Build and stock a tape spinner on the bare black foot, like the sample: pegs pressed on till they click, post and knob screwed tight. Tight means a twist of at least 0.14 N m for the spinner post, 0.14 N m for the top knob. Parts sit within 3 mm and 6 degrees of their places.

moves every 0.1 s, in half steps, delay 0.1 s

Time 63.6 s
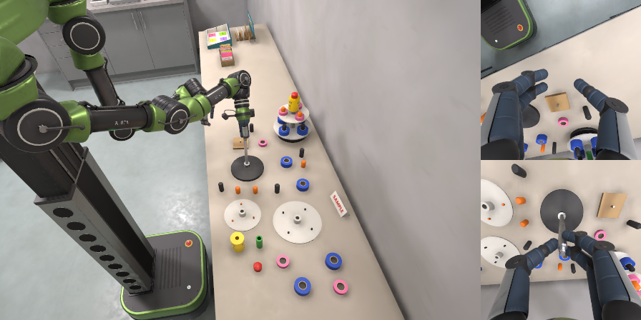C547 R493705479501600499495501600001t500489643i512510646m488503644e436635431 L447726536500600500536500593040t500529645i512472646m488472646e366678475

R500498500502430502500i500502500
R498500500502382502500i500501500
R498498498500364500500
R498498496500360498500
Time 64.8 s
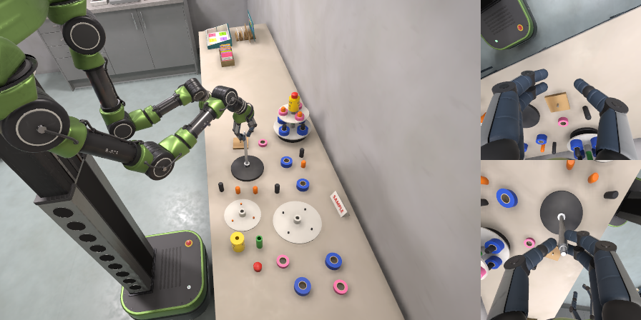C547 R493705480500600500415500448009t500485645i512514647m488509647e420663408 L447726536500600500535500593040t500529645i512472646m488472646e366678476

R498502496502570502500t500504498i500494498m500497498
R498500494500618502500t500508497i500491497m500493497
R498498496500636500500t500511495i500490496m500489496
R500498496500640498500i500493497
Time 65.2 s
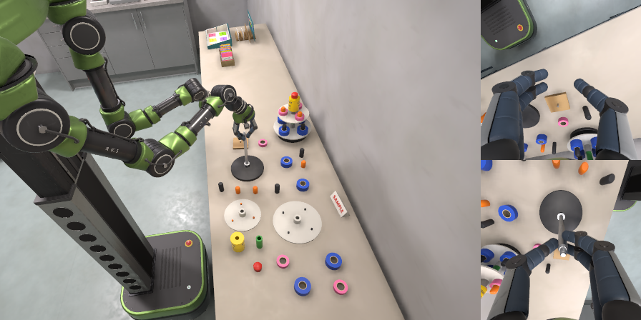C547 R493705479499600500401499487003t500489644i512509645m488508646e420661410 L447726536500600500536500593040t500529645i512472646m488472646e366678476

R498498496500640498500t500506498i500496499m500493498
R498496496498642498500
R496496498498642500500t500507497i500495498m500494498
R496496498498642500500t500508496i500493497m500493497
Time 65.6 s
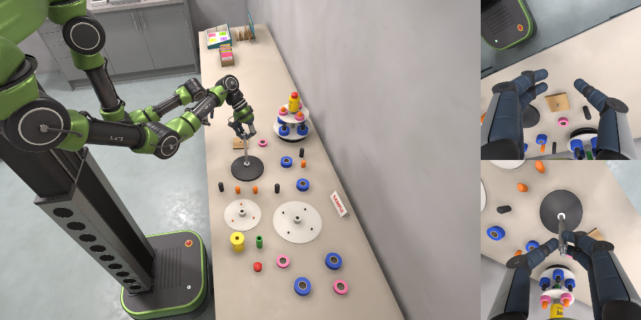C547 R493706479500600501427499568002t500489644i512509645m488506646e426652421 L447726536500600500536500593040t500529645i512472646m488472646e366678475

R496496498500640500500i500494498
R496496498498610500500t500504498i500498499m500497499
R498496496498568502500t500500501i500501500m500501500
R498496498500532502500t500499500i500503500m500503500
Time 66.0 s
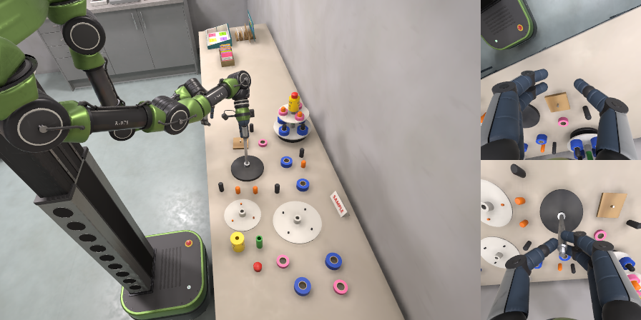C547 R493706479501600499495501600002t500488644i512509645m488506646e436635430 L447726536500600500536500593040t500529645i512472646m488472646e366678475

R498496498t500498500i500503500m500503500
Ri500502500
hold
hold
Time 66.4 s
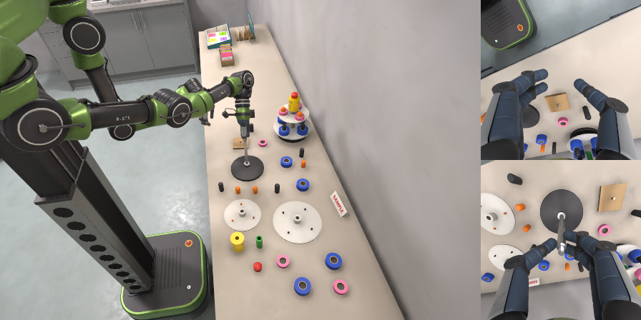C547 R493705479500600499503501600008t500486644i512512645m488509646e439630432 L447726536500600500535500593040t500529645i512472646m488472646e366678475

R498498498502450500500
R498498498502402500500
R496500498500368500500
R496498496500362500500
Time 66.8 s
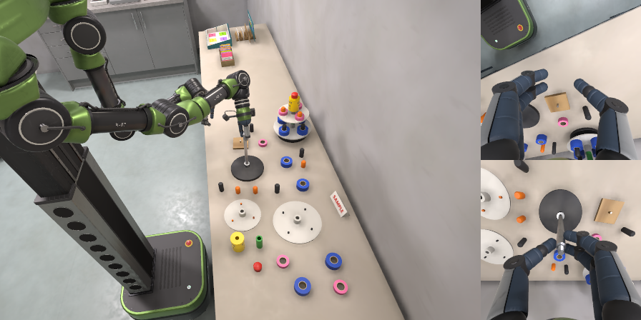C547 R493705479500600501468499595008t500485644i512512646m488509646e435637429 L447726536500600500536500593040t500529645i512472646m488472646e366678475

R498498496500360498500
R500498498500360498500
R500498498500360498500t500502500
R500498498500360498500
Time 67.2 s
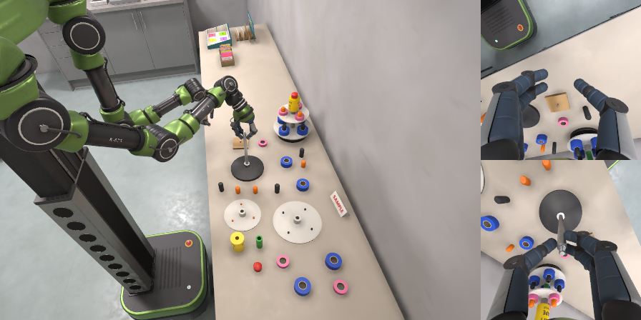C547 R493705479499600500407499537008t500486644i512513646m488509646e424654419 L446726536500600500536500593040t500529645i512472646m488472646e366678475

R498498498500360498500i500499500
R498498498502366498500t500501501i500502501m500502501
R500498500502402498500t500502500i500499500m500498500
R500498498502452498500t500511496i500491497m500491497
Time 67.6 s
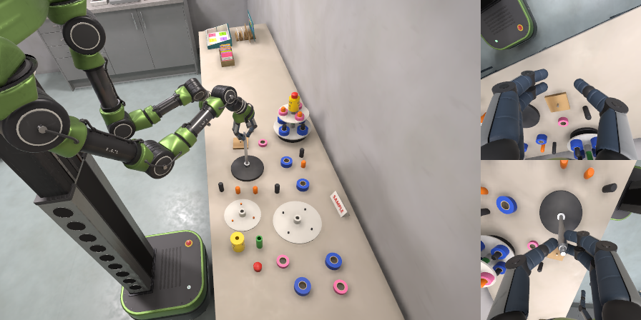C547 R493705480499600500411499455007t500487645i512513646m488510646e420662409 L447726536500600500536500593040t500529645i512472646m488472646e366678476

R498500496500526500500t500519490i500484493m500484493
R498500494500586500500t500516491i500485494
R498498494500624500500t500511495i500490497m500491496
R498498494500638500500t500512494i500490496m500494497
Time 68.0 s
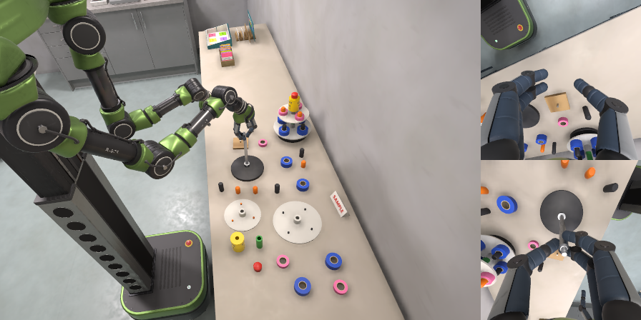C547 R493706480499600500404499472000t500491643i512510645m488502643e420662409 L447726536500600500535500593040t500529645i512472646m488472646e366678476

R496498494500644498500t500513494i500488496m500493497
R496498496498644498500t500514493i500488495
R494498496498644498500t500513494
R494498498498644500500t500512494i500489496m500494497
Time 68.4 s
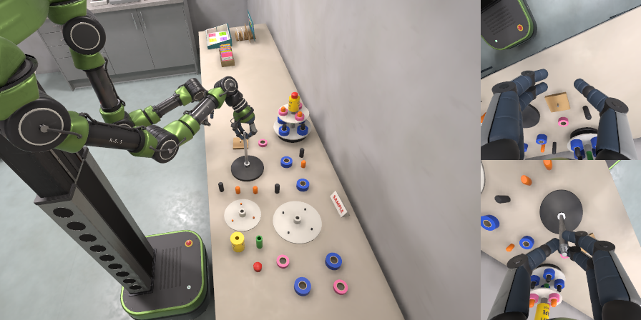C547 R493706479499600501417499555000t500491643i512510645m488501644e424654418 L447726536500600500536500593040t500529645i512472646m488472646e366678475

R494498500498644500500t500511495i500490496m500495498
R494496498498636500500t500511495m500496498
R496496498496600500500t500508497i500494498m500501500
R496496498498550500500t500501500i500501500m500508502
